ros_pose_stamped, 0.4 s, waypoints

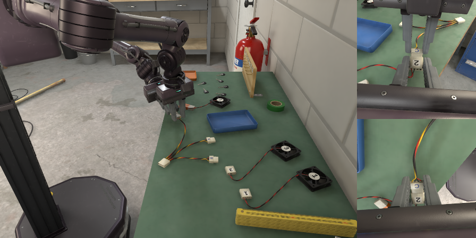R 384 -396 39, 10 3 -99, -99 12 -9, 22. L 389 -349 41, -8 -91 -41, -99 13 -10, 22. Camera -35 -1025 491, 47 71 -52, 82 -57 -3
right_pose: {position: {x: 0.3839, y: -0.3960, z: 0.0391}, orientation: {x: -0.665, y: 0.745, z: -0.019, w: 0.047}}
right_gripper: {position: 0.0217}
left_pose: {position: {x: 0.3894, y: -0.3495, z: 0.0407}, orientation: {x: 0.534, y: -0.648, z: 0.390, w: 0.379}}
left_gripper: {position: 0.0225}

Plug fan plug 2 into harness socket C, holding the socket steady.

right_pose: {position: {x: 0.3875, y: -0.3854, z: 0.0399}, orientation: {x: -0.671, y: 0.739, z: -0.011, w: 0.060}}
right_gripper: {position: 0.0000}
left_pose: {position: {x: 0.3831, y: -0.3604, z: 0.0467}, orientation: {x: 0.523, y: -0.648, z: 0.391, w: 0.391}}
left_gripper: {position: 0.0003}
